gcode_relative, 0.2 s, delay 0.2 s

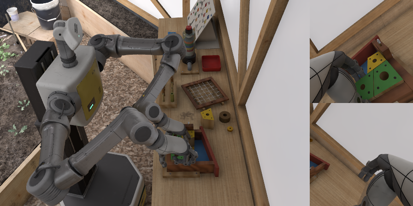R 612 -384 342, 0 0 -100, 94 34 0, 66, tips 12 10 134, 25 92 135, 7 92 135, -11 43 71. L 550 -103 84, 1 -1 -100, -97 -26 -1, 47, tips 13 -15 134, 26 -79 136, 7 -78 136, -11 -46 60. Base. Camera 779 -1052 1268, -23 69 -69, 97 25 -7

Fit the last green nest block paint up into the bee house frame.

T1 G91 G1 X0.0 Y0.0 Z0.0 A0.0 B0.0 C0.0 S65.8
T2 G91 G1 X0.0 Y0.0 Z0.0 A0.0 B0.0 C0.0 S53.2
T2 M100 (thumb) -0.9 3.8 0.1
T2 M100 (index) 0.1 -3.4 0.1
T2 M100 (middle) 0.1 -3.7 0.3
